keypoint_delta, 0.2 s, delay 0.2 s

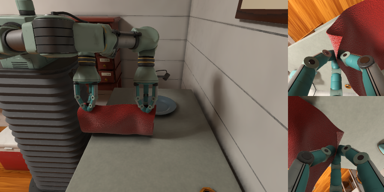R 7 322 512, -1 94 -33, -4 -33 -94, 0, tips 0 -10 148, 7 2 149, -2 1 146. L -205 323 521, -1 94 -35, 4 35 94, 0, tips 0 9 148, 5 -1 148, -4 -2 148. Camera 500, 0 47 88, 100 -1 0

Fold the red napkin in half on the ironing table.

R499548474500513524497475445t500531478i462480465m532482468 L499549477502513517498470439t500470478i465519466m534519467
